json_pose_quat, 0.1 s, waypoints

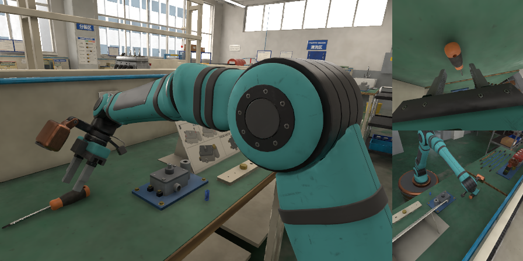R 883 -91 57, 6 58 -81, -100 10 0, 54. Camera 289 212 390, 53 -80 -28, -83 -56 4
{"arm": {"position": [0.883, -0.091, 0.057], "rotation": [0.228, -0.640, 0.704, 0.207], "gripper": 0.054}}

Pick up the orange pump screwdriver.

{"arm": {"position": [0.883, -0.091, 0.027], "rotation": [0.228, -0.639, 0.705, 0.208]}}
